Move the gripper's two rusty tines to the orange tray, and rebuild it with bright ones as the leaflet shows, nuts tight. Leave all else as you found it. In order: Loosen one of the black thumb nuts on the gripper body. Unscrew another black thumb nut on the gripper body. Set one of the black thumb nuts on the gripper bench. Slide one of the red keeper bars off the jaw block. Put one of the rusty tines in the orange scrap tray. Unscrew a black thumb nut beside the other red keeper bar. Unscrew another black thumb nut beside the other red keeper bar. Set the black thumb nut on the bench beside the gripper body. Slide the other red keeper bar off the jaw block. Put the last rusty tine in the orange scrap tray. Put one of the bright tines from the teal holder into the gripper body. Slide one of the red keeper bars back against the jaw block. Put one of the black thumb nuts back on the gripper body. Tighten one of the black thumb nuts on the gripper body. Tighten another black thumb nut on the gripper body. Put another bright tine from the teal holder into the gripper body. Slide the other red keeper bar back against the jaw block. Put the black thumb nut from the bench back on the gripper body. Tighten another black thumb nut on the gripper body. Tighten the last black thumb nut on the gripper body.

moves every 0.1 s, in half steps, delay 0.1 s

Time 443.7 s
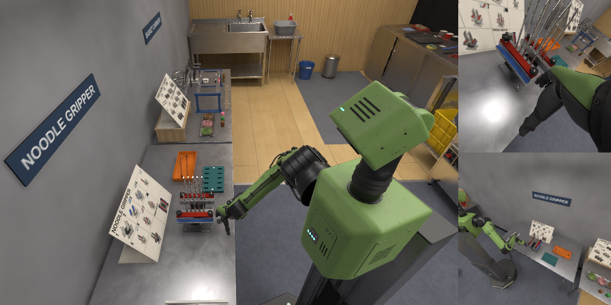C540 R487757425496599490456507590096t515488623i521606624m504607625r488607622e559676441

R502500499
R492502498
R458502492503500501500
R425502487
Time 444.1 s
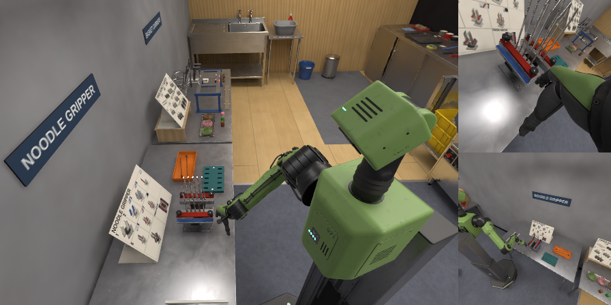C540 R484757424496599490456507590096t515488623i521606624m504607625r488607622e557678439

R418500488504500502500
R433500493
R447500497
R457502495m500504499
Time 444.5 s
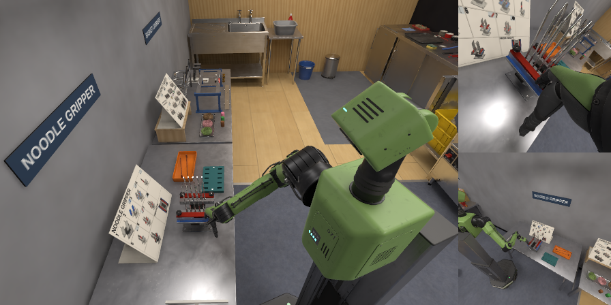C540 R470757422495600492457505590096t515488623i521606624m504606626r486600624e549685433

R493500483497498499500m500501499r502508497
R527498475496498498500r501509497
R547498497r500502499
R542500524501500502500r500499500
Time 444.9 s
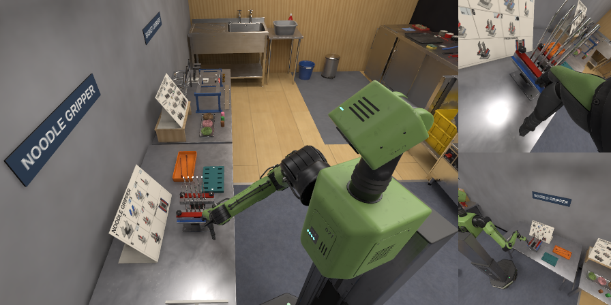C540 R473757419496599490456507590096t515488623i521606624m504607625r488609621e550685432

R509502527504500502500
R471504510r500499501
R451504499m500502500
R453504491m500505500
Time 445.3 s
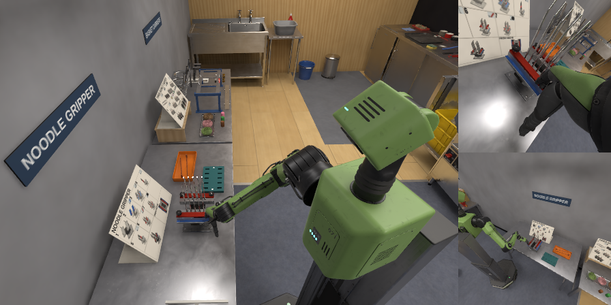C540 R469757422495600492457505590096t515488623i521606624m504606625r487599624e549685433

R488502479497498499500m500501500r501510498
R527500475495498499500r501510497
R549498496r500502499
R542498524503500501500r500499500
